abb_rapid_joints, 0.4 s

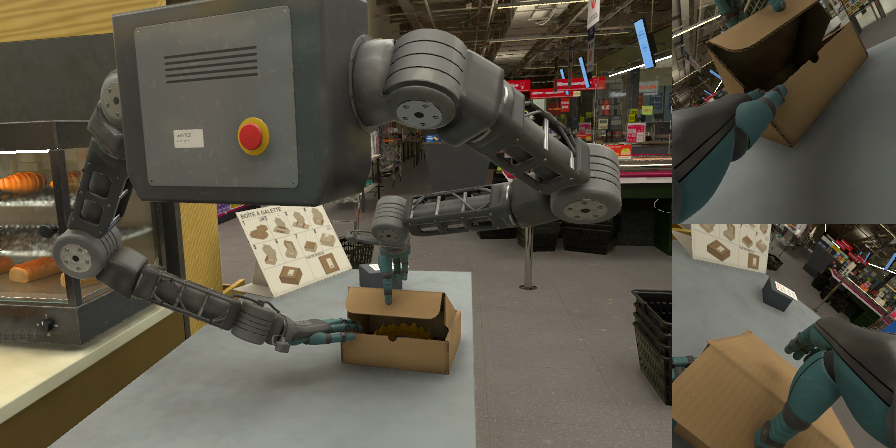R joints 55 40 -96 120 5 -68 82, 439 -43 989, 15 5 -99, 95 27 16, 96, tips 16 -8 123, 21 106 124, 4 106 126, -12 106 122. L joints 1 40 -65 102 -57 -33 91, 355 75 829, 38 -17 -91, -81 42 -42, 29, tips 56 -104 74, 27 -143 97, 5 -153 101, -19 -148 94. Torso joints 526. Base. Camera -685 -467 1344, 88 43 -17, 44 -90 -4
T_ROB_R: MoveAbsJ [54.6,40.3,-95.6,120.0,5.3,-67.6,82.3], vmax, fine, tool0;
T_ROB_R: g_MoveTo 96.0;
T_ROB_R: Set_thumb [16.0,-8.4,123.1];
T_ROB_R: Set_index [21.1,105.7,124.2];
T_ROB_R: Set_middle [4.2,106.2,125.6];
T_ROB_R: Set_ring [-12.5,106.4,121.7];
T_ROB_L: MoveAbsJ [0.5,40.1,-65.5,102.0,-57.4,-33.5,90.5], vmax, fine, tool0;
T_ROB_L: g_MoveTo 29.2;
T_ROB_L: Set_thumb [55.7,-103.7,74.3];
T_ROB_L: Set_index [26.9,-143.1,96.7];
T_ROB_L: Set_middle [5.5,-152.8,100.6];
T_ROB_L: Set_ring [-19.3,-147.6,94.2];
Set_torso [526.4];
Set_base [0.0,0.0,0.0];

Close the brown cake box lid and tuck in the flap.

T_ROB_R: MoveAbsJ [53.6,40.1,-95.8,119.1,2.5,-67.0,83.7], vmax, fine, tool0;
T_ROB_R: Set_thumb [17.8,-8.0,123.0];
T_ROB_R: Set_middle [4.3,106.4,125.5];
T_ROB_R: Set_ring [-12.4,106.6,121.7];
T_ROB_L: MoveAbsJ [1.5,40.4,-66.2,102.0,-53.6,-33.1,88.2], vmax, fine, tool0;
T_ROB_L: g_MoveTo 30.4;
T_ROB_L: Set_thumb [55.7,-103.4,74.7];
T_ROB_L: Set_index [27.0,-143.1,96.6];
T_ROB_L: Set_middle [-4.6,-154.8,96.5];
T_ROB_L: Set_ring [-6.2,-133.8,108.4];
Set_base [0.1,0.1,0.0];
